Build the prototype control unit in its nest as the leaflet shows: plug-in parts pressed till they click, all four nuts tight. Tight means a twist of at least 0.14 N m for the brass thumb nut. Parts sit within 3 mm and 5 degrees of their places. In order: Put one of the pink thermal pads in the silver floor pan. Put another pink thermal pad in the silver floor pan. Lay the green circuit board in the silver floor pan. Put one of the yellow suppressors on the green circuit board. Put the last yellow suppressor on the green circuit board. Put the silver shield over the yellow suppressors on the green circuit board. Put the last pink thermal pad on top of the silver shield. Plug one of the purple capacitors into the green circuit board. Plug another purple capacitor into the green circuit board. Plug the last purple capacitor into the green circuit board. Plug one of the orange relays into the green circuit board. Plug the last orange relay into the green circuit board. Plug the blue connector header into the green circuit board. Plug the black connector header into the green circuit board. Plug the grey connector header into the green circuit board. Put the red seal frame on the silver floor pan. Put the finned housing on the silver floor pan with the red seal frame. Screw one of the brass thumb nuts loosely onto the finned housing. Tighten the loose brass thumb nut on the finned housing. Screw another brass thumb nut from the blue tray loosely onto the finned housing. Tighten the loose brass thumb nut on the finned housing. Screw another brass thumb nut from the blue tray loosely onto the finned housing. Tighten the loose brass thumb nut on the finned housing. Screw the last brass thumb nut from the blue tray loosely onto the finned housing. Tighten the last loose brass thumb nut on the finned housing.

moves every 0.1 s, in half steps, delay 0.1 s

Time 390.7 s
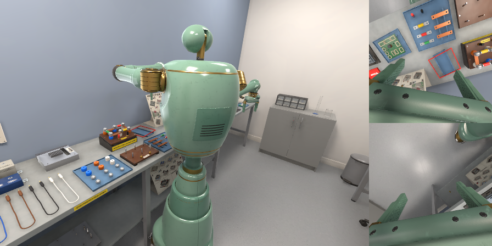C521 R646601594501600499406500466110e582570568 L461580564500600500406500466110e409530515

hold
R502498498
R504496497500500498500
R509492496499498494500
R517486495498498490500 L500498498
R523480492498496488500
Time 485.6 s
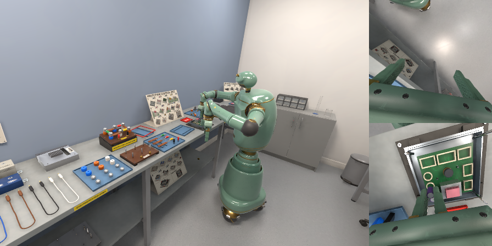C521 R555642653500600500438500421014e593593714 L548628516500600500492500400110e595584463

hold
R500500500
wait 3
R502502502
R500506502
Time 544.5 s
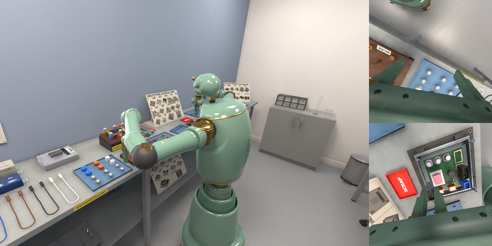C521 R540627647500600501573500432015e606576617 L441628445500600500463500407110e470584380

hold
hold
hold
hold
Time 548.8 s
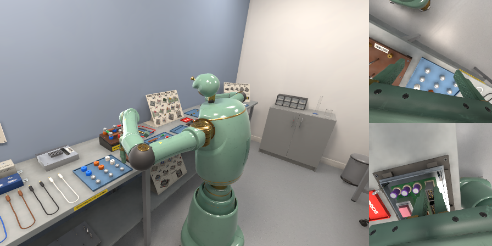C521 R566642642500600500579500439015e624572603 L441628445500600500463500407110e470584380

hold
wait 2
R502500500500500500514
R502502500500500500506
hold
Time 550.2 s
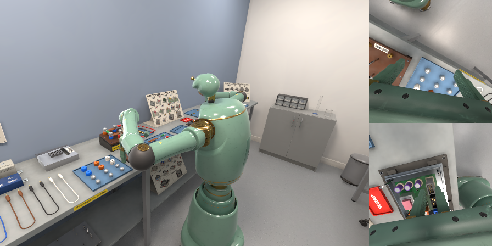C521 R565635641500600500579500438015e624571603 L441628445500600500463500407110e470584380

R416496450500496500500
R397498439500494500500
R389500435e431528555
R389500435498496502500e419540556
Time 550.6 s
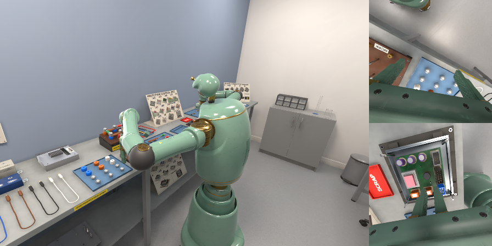C521 R546634630501600501581499441015e612573612 L441628445500600500463500407110e470584380

R386498433498494502500e405552556
R388498433
R386498433500496500500
R386500433500496500500
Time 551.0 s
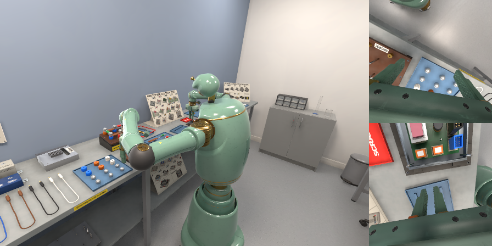C521 R521634617500600500582500443015e589586623 L441628445500600500463500407110e470584380

R384498434500496502500
R388498433500496502500
R390498433500494502500
R388498433500494502500
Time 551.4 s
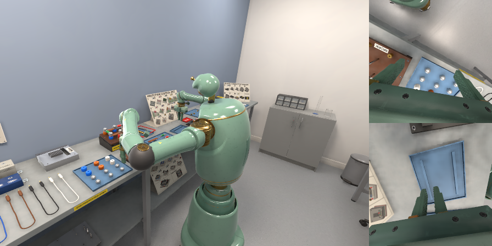C521 R497634602501600500584500446015e559596624 L441628445500600500463500407110e470584380

R387500435500496502500
R389500435500496502500
R388498433500496502500
R387498435500496502500
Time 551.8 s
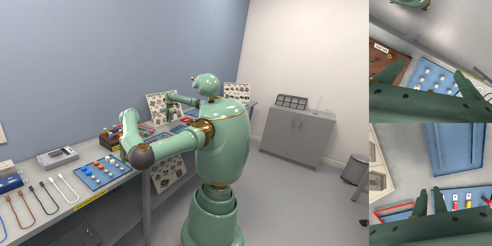C521 R472634589501600500586500449015e533597615 L441628445500600500463500407110e470584380

R389500435500496502500
R393502438500496502500
R411510449500496502500
R432520462
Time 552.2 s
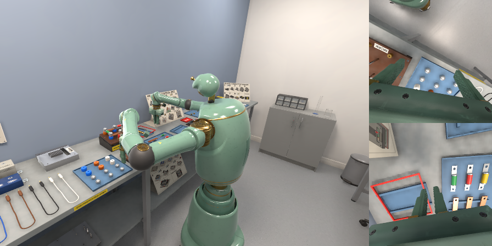C521 R449634575501600500588499452015e512596598 L441628445500600500463500407110e470584380

R462538481
R483548495
R496548503
R500540502e508534497
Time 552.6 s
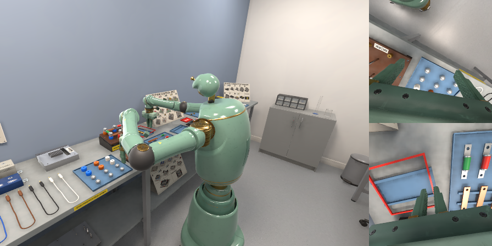C521 R441643571501600500588499453015e508602592 L441628445500600500463500407110e470584380

R500524502
R500512502
hold
hold
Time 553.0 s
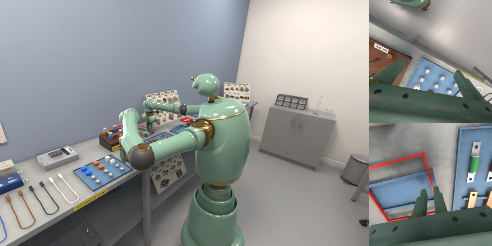C521 R441648571500600500588500453015e509605591 L441628445500600500463500407110e470584380

hold
hold
R504504497500498500500
R505508495
R505514493500498500500
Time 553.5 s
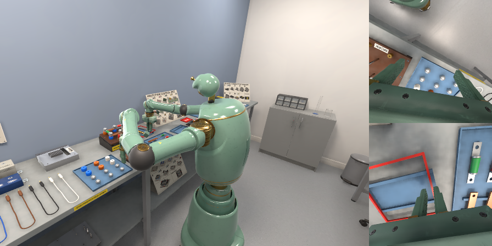C521 R442649571500600500589500453015e509606592 L441628445500600500463500407110e470584380

R503518493500498500500
R503518495
R502514498
R502510500
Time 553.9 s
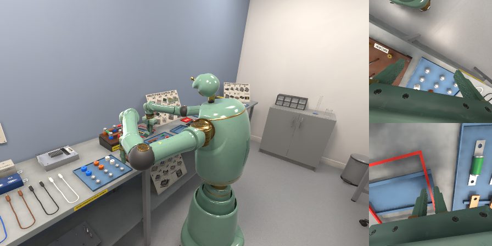C521 R442652570500600500589500454015e510608591 L441628445500600500463500407110e470584380

hold
hold
R500500500500500500485
hold
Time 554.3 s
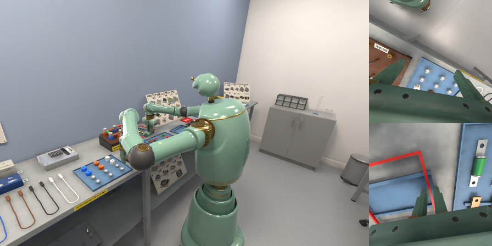C521 R442653570500600500589500454006e510608591 L441628445500600500463500407110e470584380

hold
hold
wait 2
R502482500
R502462500
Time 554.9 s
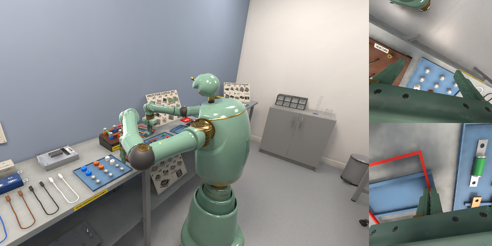C521 R442652570500600500589500454004e510608591 L441628445500600500463500407110e470584380

R504436497
R511420494
R529434482
R553460470500504498500
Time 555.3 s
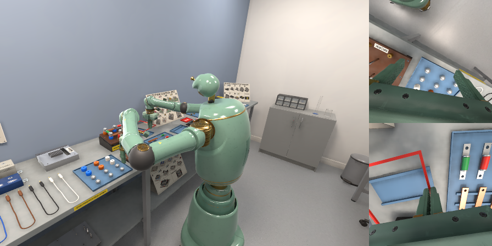C521 R445638568500600500589501454004e510599595 L441628445500600500463500407110e470584380

R588484468500512498500
R613496475500522498500
R622500500498534498500e571490568
R617500527497542496500e582490568
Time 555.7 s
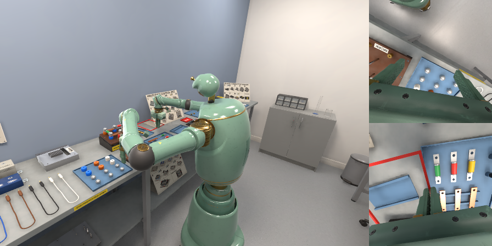C521 R466636564499600501580502441004e521596607 L441628445500600500463500407110e470584380

R594502550497546496500
R577502565500548498500
R570500571500548498500
R568500571500548498500
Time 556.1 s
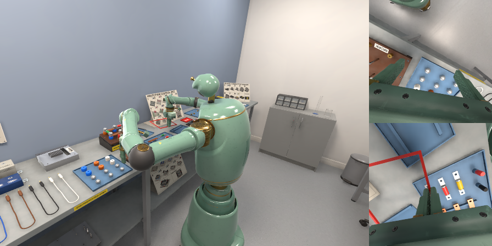C521 R483636576499600500556501417004e540593619 L441628445500600500463500407110e470584380

R566500571500548498500
R566500571500548498500
R567500569500548500500
R569500569502548500500
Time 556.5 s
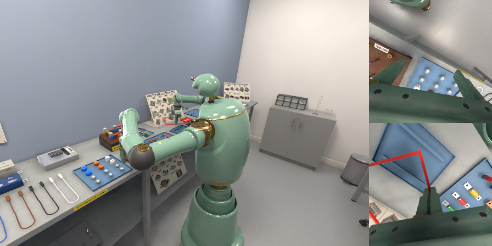C521 R498636591500600500523500403004e561590625 L441628445500600500463500407110e470584380

R571498568502548498500
R571500566500548498500
R573500564500548500500
R575500564500548500500
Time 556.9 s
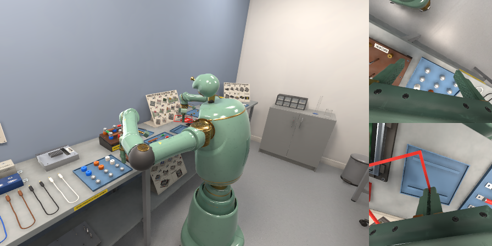C521 R513636605500600500487500401004e582587625 L441628445500600500463500407110e470584380

R577500563500546498500
R578500561500546498500
R580500559502546500500
R575500553502542500500
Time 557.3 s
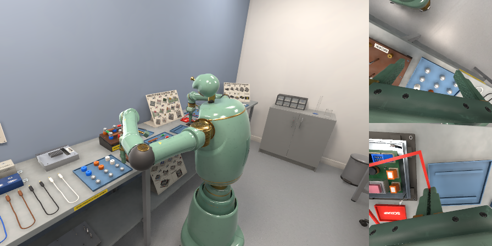C521 R530636618501600500454500411004e602582619 L441628445500600500463500407110e470584380

R560502542500532498500
R542508527500522498500
R521522513502512500500
R507532505
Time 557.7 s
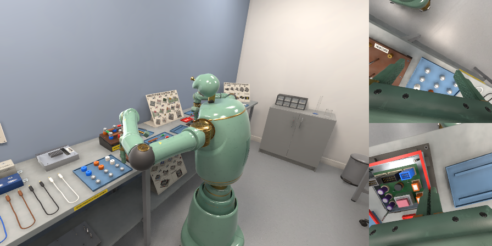C521 R539639625501600500439501421004e610580614 L441628445500600500463500407110e470584380

R502534502500500500500
R500528500
R500518498
R500508500
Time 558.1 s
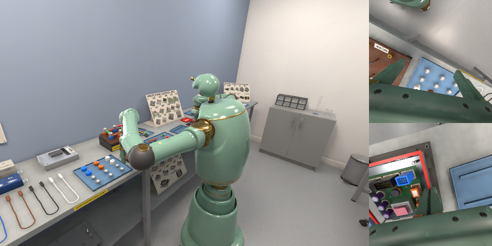C521 R539645625501600500439501421004e610580615 L441628445500600500463500407110e470584380

hold
hold
R500500498
hold
hold
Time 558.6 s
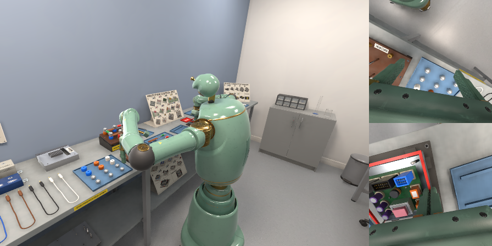C521 R539645625501600500439501421004e609580615 L441628445500600500463500407110e470584380

R502500500498500502500
R502502500496500503500
R500506500495500505500
R500508500495502505500
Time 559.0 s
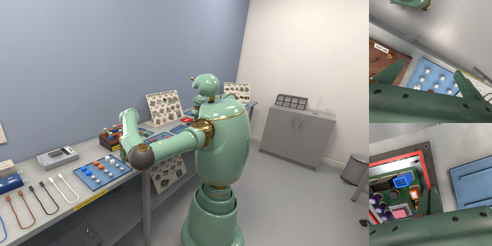C521 R539646625500600499439499421004e610580614 L441628445500600500463500407110e470584380

R502508500496502503500
R502510500
hold
R500504500
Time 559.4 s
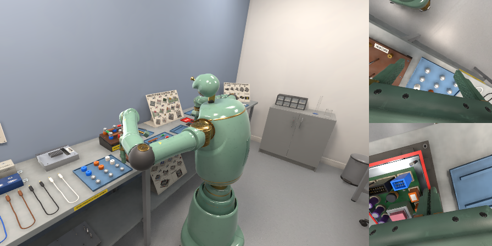C521 R540648625498600496438496422004e610580614 L441628445500600500463500407110e470584380

hold
hold
hold
R500500500498500500514
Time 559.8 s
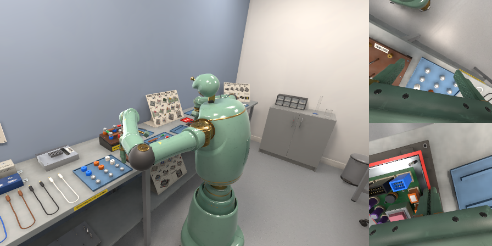C521 R539648625498600496438496422004e610580614 L441628445500600500463500407110e470584380

R500500500498500500506
hold
R500498498
R500494498
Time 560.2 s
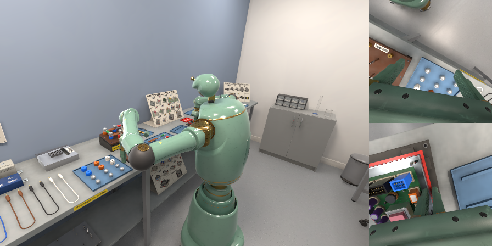C521 R540648625498600496438495422010e610580614 L441628445500600500463500407110e470584380

R500484498
R502470500
R502454500
R502452500
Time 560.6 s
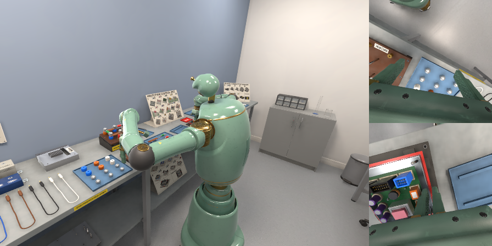C521 R539642625498600496438495422009e611579614 L441628445500600500463500407110e470584380

R502464498e502506500
R500478498e504504499
hold
hold
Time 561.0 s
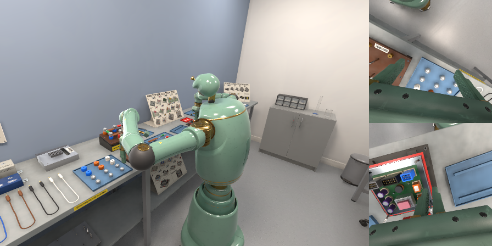C521 R540637624498600496438495422009e612579613 L441628445500600500463500407110e470585380

hold
hold
R502480500500500500540
R500456500500498500540
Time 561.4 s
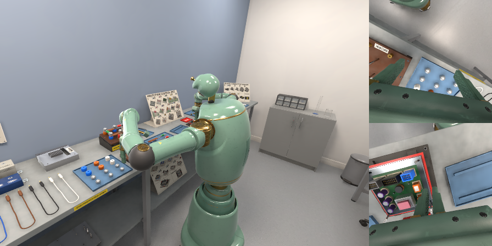C521 R539636624498600496438495422018e612579613 L441628445500600500463500407110e470584380

R499424504500498500538
R494404513500494498500
R478420537499486496500
R461448562499476494500
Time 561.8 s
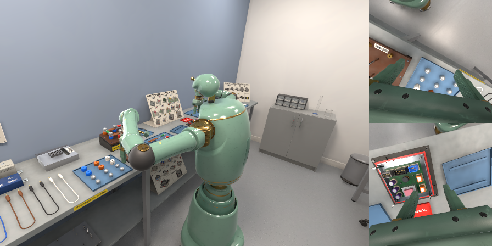C521 R537618628499600496442496418056e607578616 L441628445500600500463500407110e470584380

R448476583499466492500
R443494590501462492500
R456500571501470494500
R472500546501482496500e446512514
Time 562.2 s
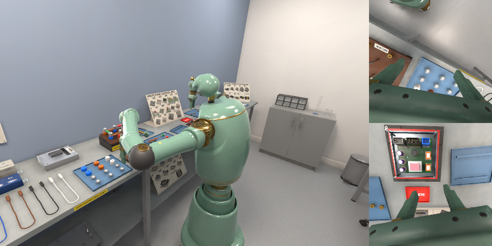C521 R527616645505600494463496407056e588585624 L441628445500600500463500407110e470584380

R488498523504492497500e474500505
hold
R500500500
hold
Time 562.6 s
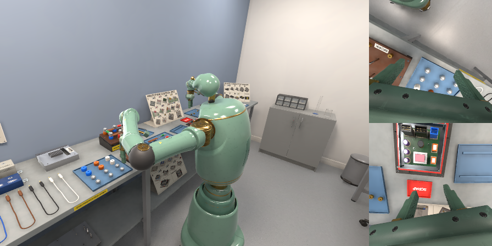C521 R525615648507600495467498406056e584585624 L441628445500600500463500407110e470584380

B500501501
B503505507
B507512517
B511520530
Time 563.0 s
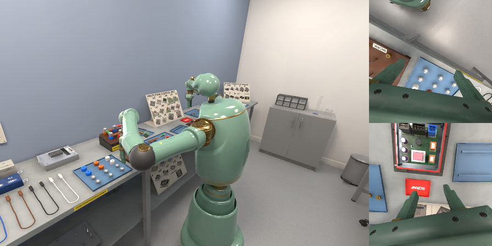C521 R520616645506600495469498405056e579585623 L440628440500600500465500406110e470584375

B515528542
B518535551
B521541558
B522543562
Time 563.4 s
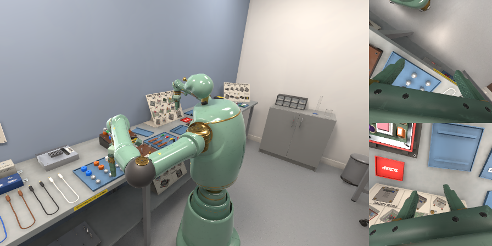C521 R484616625507600497483498402056e546585611 L435628411500600500479500402110e475584351

B523544565
B522543562
B521541559
B518536552
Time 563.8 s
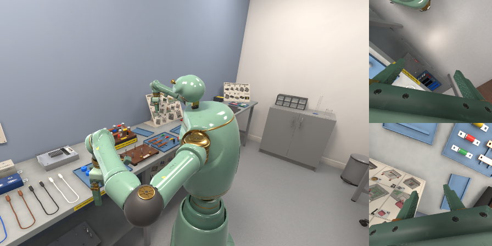C521 R444616592508600498501498400056e508585590 L435628372500600500498500400110e486584321

B515529542
B512521531
B507512518
B503505508
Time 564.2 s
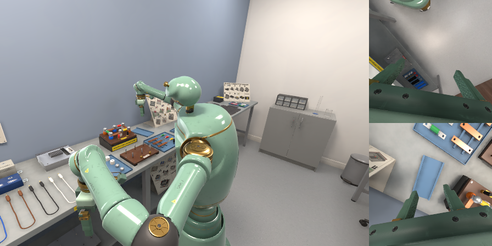C521 R426615572508600499511498401056e489585577 L438628352500600500507500400110e493584307

B503503505
B506504509
B510506514
B513509520
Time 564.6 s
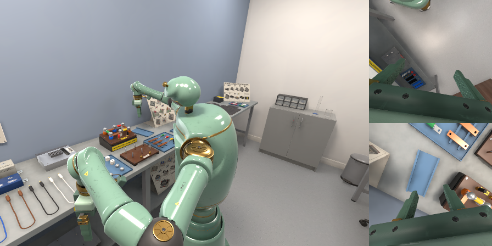C521 R420616567508600499514498401056e483585573 L439628348500600500510500400110e495584304

B516511525
B519513530
B522515534
B523517537
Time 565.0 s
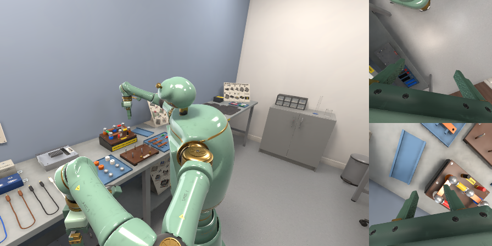C521 R402616550508600500522498403056e465585562 L440628333500600500519500402110e500584294

B525518539
B526519541
B526519542
B527519542
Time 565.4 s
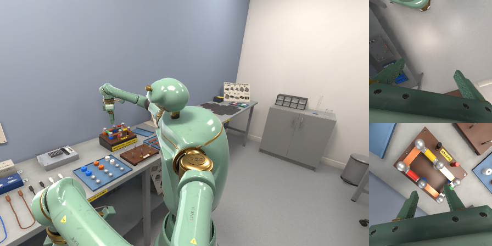C521 R380616524508600501534498406056e441585543 L444628313500600500530500405110e508584281

B527519541
B525518539
B523517537
B521516534
